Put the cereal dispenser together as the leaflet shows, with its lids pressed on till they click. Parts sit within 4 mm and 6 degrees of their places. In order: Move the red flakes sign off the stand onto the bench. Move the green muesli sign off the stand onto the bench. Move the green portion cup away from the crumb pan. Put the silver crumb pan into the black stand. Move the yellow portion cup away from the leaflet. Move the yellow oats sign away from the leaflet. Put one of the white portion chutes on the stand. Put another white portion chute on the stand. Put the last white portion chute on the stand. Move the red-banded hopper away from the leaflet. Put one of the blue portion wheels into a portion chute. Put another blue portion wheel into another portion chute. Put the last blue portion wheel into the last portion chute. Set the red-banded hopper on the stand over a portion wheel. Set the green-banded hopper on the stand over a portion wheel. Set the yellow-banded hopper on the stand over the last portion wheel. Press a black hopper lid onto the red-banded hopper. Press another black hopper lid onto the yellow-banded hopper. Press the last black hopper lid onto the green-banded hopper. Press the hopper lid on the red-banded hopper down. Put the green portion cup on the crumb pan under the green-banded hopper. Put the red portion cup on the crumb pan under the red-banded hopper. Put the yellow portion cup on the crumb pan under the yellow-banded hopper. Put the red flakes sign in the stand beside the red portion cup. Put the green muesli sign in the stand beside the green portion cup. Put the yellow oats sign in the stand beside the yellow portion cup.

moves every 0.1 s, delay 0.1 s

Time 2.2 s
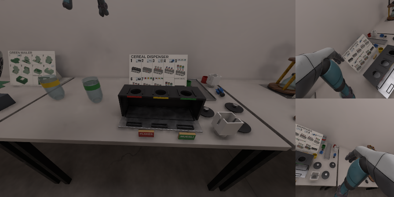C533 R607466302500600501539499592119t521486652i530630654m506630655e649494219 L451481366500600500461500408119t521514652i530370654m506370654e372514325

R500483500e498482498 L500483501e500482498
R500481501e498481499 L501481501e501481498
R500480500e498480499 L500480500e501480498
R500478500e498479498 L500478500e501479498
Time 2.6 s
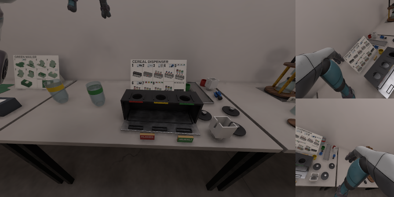C533 R608467304500600501539499592119t521486652i530630654m506630655e650497220 L452482368500600500461500408119t521514652i530370654m506370654e373516326

R501477500e497478499 L500477500e501478498
R500478500e497479500 L500478500e501479498
R500480501e498480500 L500479500e501480498
R500478501e497479500 L500479501e501479498
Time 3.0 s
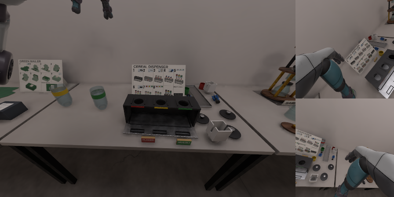C533 R609468307500600501539499592119t521486652i530630654m506630655e650498223 L453483370500600500461500408119t521514652i530370654m506370654e375517328

R500480500e498481499 L500481500e501481498
R500482500e498482499 L500481500e501482498
R500483500e499483499 L500482500e500483498
R500481500e498481500 L500480500e500481498
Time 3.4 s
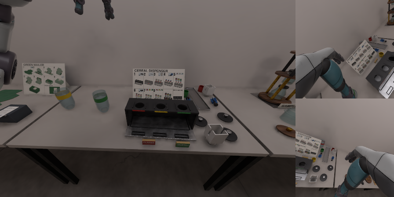C533 R610468309500600501539499592119t521486652i530630654m506630655e650498224 L454483373500600500461500408119t521514652i530370654m506370654e376517329

R500478500e498480500 L501479500e501480499
R500478500e497479500 L500478500e502479499
R500481500e498481499 L500481500e501481498
R501483500e499483499 L500483500e500483498
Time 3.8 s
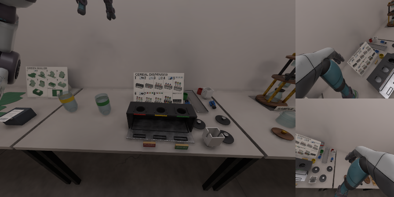C533 R611468311500600501539499592119t521486652i530630654m506630655e649497226 L455483375500600500461500408119t521514652i530370654m506370654e377517331

R500480500e498480500 L500480500e501480499
R500477500e497478500 L500477500e501478499
R500478500e498479499 L500478500e501479498
R500478500e498479499 L500478500e501479499
